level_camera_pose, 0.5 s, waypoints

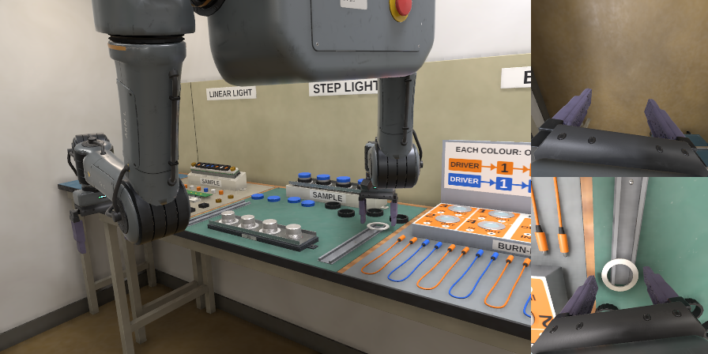R 320 419 1219, 0 100 0, -90 0 43, 81. L -384 318 894, 0 100 0, -78 0 -63, 94. Base. Camera 450, -1 21 98, 100 6 0
R580605555500600500410500543081 L404580473500600500422500437094 B500500500

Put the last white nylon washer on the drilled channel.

R580607555500600500410500543061
